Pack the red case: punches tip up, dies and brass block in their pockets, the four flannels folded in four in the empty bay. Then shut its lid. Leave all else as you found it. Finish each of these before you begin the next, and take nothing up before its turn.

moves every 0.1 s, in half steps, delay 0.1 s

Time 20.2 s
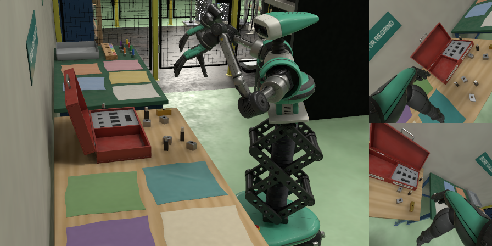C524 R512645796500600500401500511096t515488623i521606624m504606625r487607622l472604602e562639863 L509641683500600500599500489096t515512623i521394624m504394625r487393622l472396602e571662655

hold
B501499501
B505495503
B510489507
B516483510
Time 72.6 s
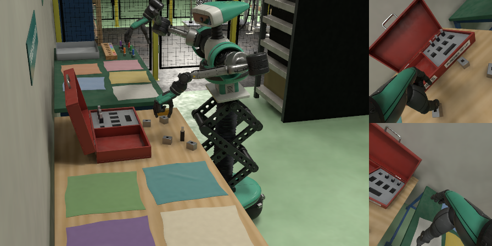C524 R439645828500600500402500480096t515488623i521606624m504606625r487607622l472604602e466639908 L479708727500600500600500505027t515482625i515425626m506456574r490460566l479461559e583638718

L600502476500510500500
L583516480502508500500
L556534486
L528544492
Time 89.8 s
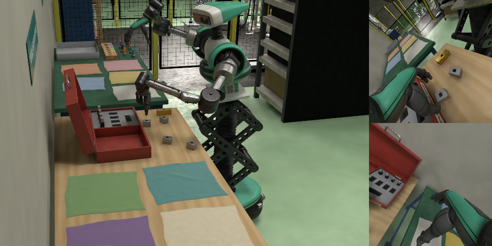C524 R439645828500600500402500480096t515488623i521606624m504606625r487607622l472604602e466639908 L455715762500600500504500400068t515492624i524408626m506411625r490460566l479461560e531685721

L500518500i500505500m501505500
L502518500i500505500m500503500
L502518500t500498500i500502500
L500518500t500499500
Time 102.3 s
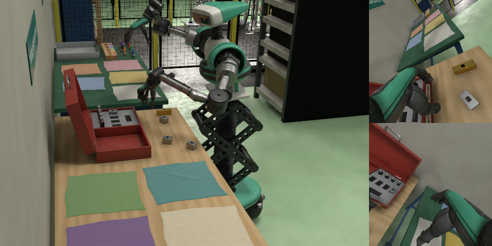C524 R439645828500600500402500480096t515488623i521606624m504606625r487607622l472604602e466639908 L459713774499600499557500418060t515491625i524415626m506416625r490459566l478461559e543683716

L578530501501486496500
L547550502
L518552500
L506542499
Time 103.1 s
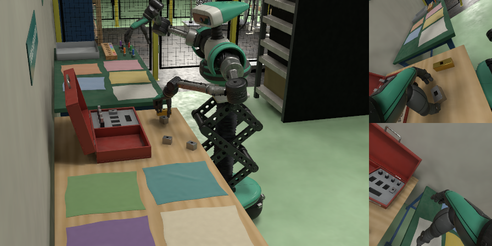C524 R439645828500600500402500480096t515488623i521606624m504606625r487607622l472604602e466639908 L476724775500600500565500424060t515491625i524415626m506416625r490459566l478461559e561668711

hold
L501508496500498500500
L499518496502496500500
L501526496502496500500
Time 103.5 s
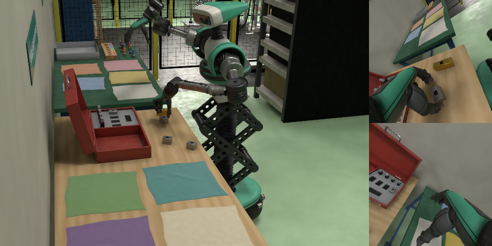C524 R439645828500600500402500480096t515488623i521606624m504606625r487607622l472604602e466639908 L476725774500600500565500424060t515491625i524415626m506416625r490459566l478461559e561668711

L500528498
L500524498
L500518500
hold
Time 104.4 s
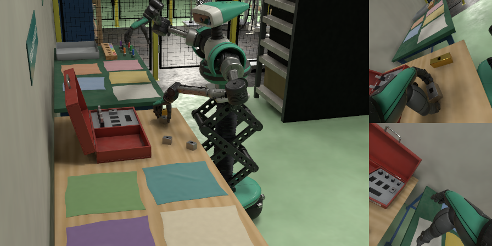C524 R439645828500600500402500480096t515488623i521606624m504606625r487607622l472604602e466639908 L476731774500600500567500425056t515488625i524417626m506418625r490459566l478461559e561670712

Lt500496500i500505500m500505500
Lt500496500i500505500m500505500
Lt500496500i500506500m500505500
Lt500496500i500506500m500505500
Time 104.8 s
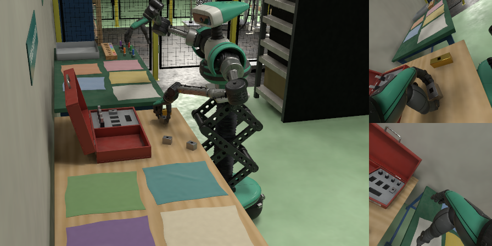C524 R439645828500600500402500480096t515488623i521606624m504606625r487607622l472604602e466639908 L476731774500600500567500425044t515483625i524423626m506424625r490459566l478461559e561670712

Lt500496500i500507500m500501500
L500500500t500495500i500507500m500499500
Lt500495499i499503499m500503499
Lt501487497i499506498m500507498r500500498l501500498
Lt502480495i498510497m500510497r500500497
Lt502480495i499511497l501500497
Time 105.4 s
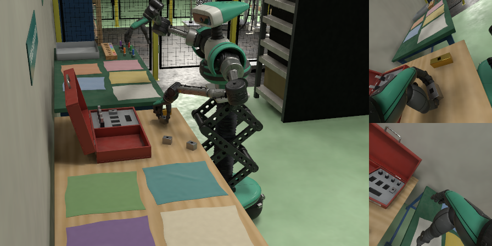C524 R439645828500600500402500480096t515488623i521606624m504606625r487607622l472604602e466639908 L476731774500600500567500425038t515480625i524427626m506427625r490459565l479461559e561670712

Lt502479495i499512497m500510497r500500497
Lr500500497l500500498
Ll500500498
Lr500500497l500500498
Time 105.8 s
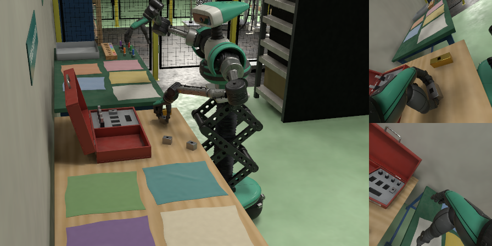C524 R439645828500600500402500480096t515488623i521606624m504606625r487607622l472604602e466639908 L476731774500600500567500425037t515479624i524428625m507427625r490460561l479460555e561670712

L500496500
L500486500i498511498r500499497l500499498
L500472500
L500454500
L500438500r500499498l500499498
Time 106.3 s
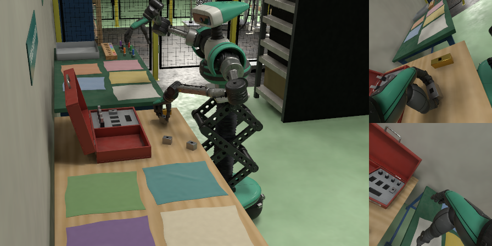C524 R439645828500600500402500480096t515488623i521606624m504606625r487607622l472604602e466639908 L475730774500600500567500425037t515479624i524428625m507427625r490459558l479460553e561669711

L492422498
L482418498500498500500
L466440494500486500500r499499499
L453470491500472500500
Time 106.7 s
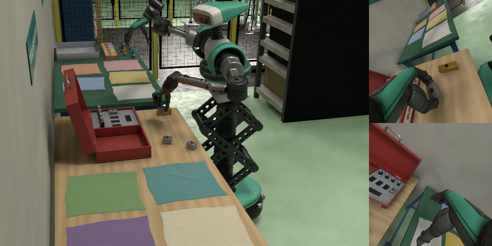C524 R439645828500600500402500480096t515488623i521606624m504606625r487607622l472604602e466639908 L474715773500600500567500426037t515479624i524428625m507427625r490458556l478459551e560666711

L439492488500464500500e457550511
L431498488500462500500e447554515
L425498487498460500500e443554518
L423498487498460500500
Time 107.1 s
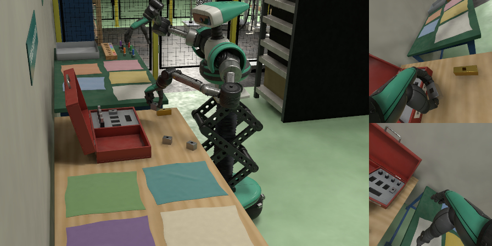C524 R439645828500600500402500480096t515488623i521606624m504606625r487607622l472604602e466639908 L462711771500600501582500442037t515479624i524428625m507427625r490458556l478459551e552676713

L423498487500460502500
L425498485500462502500
L425496485498462502500
L425498487498460500500
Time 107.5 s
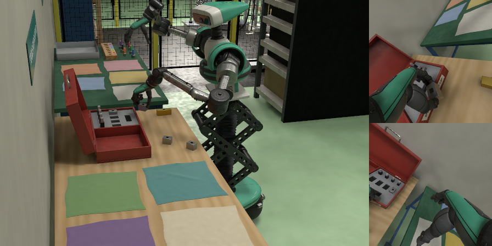C524 R439645828500600500402500480096t515488623i521606624m504606625r487607622l472604602e466639908 L447711768500600500594500467037t515479624i524428625m507427625r490458556l478459551e540685718

L425498487500460502500
L425498485500462502500
L424498485498462502500
L425498485498460502500
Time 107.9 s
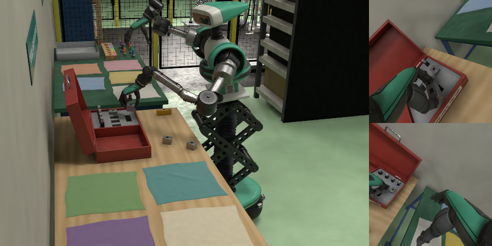C524 R439645828500600500402500480096t515488623i521606624m504606625r487607622l472604602e466639908 L432711765500600501600500494037t515479624i524428625m507427625r490458556l478459551e527689725

L433500489498460502500
L441502489500462502500
L453512491500474502500
L465522492500486500500
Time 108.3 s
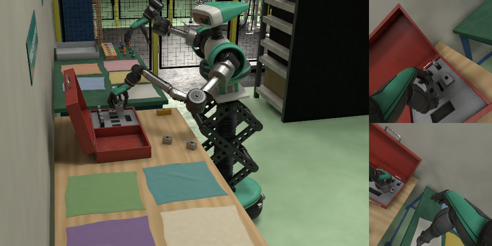C524 R438645828500600500402500480096t515488623i521606624m504606625r487607622l472604602e466639908 L418712763500600500598500521037t515479624i524428625m507427625r490458556l478459551e515690733

L481530496
L493528496
L500518500498500502500
hold
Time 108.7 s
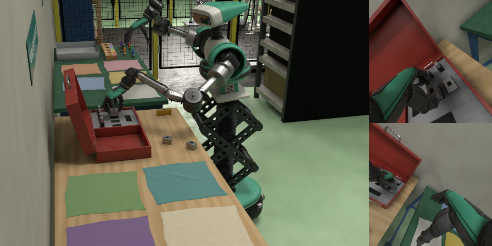C524 R438645828500600500402500480096t515488623i521606624m504606625r487607622l472604602e466639908 L413717762501600500596499527037t515479624i524428625m507427625r490458556l478459551e512691736

L502498500
hold
hold
hold
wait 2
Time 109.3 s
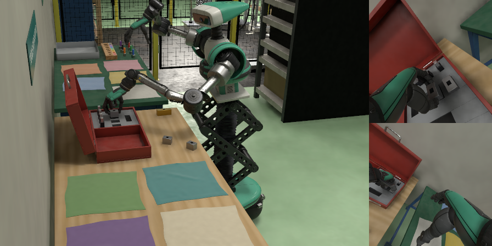C524 R439645828500600500402500480096t515488623i521606624m504606625r487607622l472604602e466639908 L413718761500600499596500527037t515479624i524428625m507427625r490458556l478459551e513692736

L500498502
L500502502
L500504500
L500506500
L500506500t501480495i500511498m499510498r500499500
L502506502
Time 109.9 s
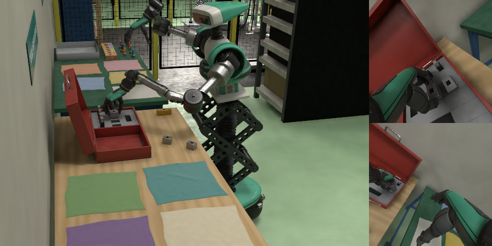C524 R439645828500600500402500480096t515488623i521606624m504606625r487607622l472604602e466639908 L413719761500600499596500527037t515479624i524428625m507427625r490458556l478459551e513692736

L502506500
L502508502
L500498500500500500500
L500494502
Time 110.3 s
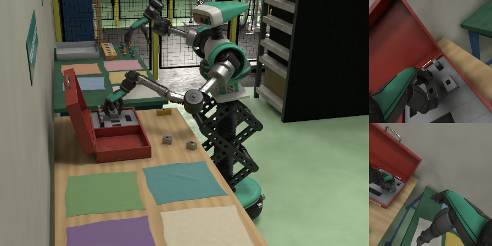C524 R439645828500600500402500480096t515488623i521606624m504606625r487607622l472604602e466639908 L413720761500600499596501527037t515479624i525428626m506428625r490457556l478459551e513692736

hold
hold
hold
hold
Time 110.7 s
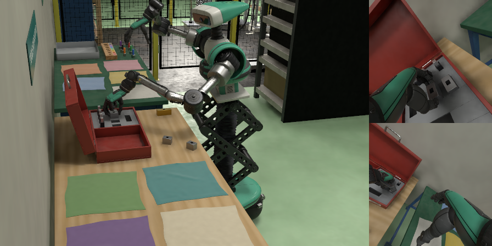C524 R439645828500600500402500480096t515488623i521606624m504606625r487607622l472604602e466639908 L413720761500600499596500527037t515479624i525428626m506427626r490457556l478459551e513692736

hold
L502496500500498500500
L502496500500496500500
L502500500502496500500
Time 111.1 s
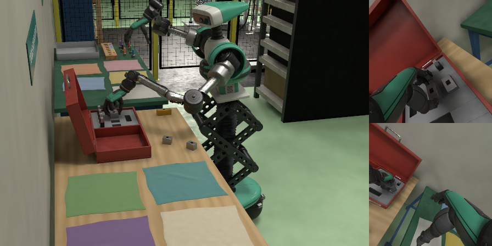C524 R439645828500600500402500480096t515488623i521606624m504606625r487607622l472604602e466639908 L413720761500600499596500528037t515479624i525428626m506427626r490457556l478459551e513692736

L502502500
L502506498
L502506500
L502506500
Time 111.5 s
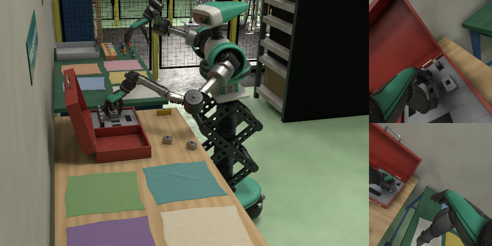C524 R439645828500600500402500480096t515488623i521606624m504606625r487607622l472604602e466639908 L413721761500600500596500529037t515479624i525428626m506427626r490457556l478459551e513693736

L502506500
L502506500
L502506500
L502506500
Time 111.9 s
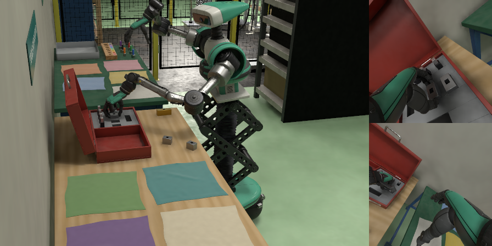C524 R439645828500600500402500480096t515488623i521606624m504606625r487607622l472604602e466639908 L413723761500600500596500529037t515479624i525428626m506427626r490457556l478459551e514693736

L502508500
hold
L500498500
hold
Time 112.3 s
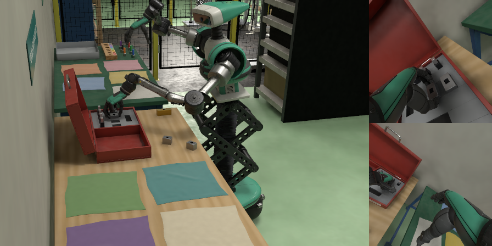C524 R439645828500600500402500480096t515488623i521606624m504606625r487607622l472604602e466639908 L413723761499600500596501529037t515479624i525428626m506427626r490457556l478459551e514694736

Lt503480495m499511496
L502498500
hold
hold
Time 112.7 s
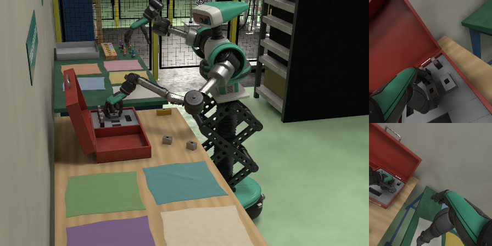C524 R439645828500600500402500480096t515488623i521606624m504606625r487607622l472604602e466639908 L413723761500600500596500529037t515479624i525428626m506428625r490457556l478459551e514694736

Lt502486497i499507498m500506498
Lt500497500i500502500m500502500
Lt500501500i500499500m500499500
Lt500502500i500499500m500499500
Lt500502500i500498500m500498500
Lt500502500i500498500m500498500
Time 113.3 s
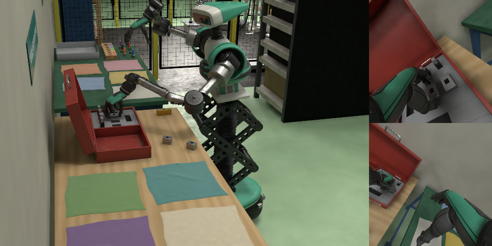C524 R439645828500600500402500480096t515488623i521606624m504606625r487607622l472604602e466639908 L413723761500600500596500529042t515482624i525425626m506425626r490457556l478459551e514694736

Lt500503500i500496500m500496500
Li500496500m500498500r500501502l500501501
Li499498500r500503503l500501503
Lr500503505
Lr500501506l501501506
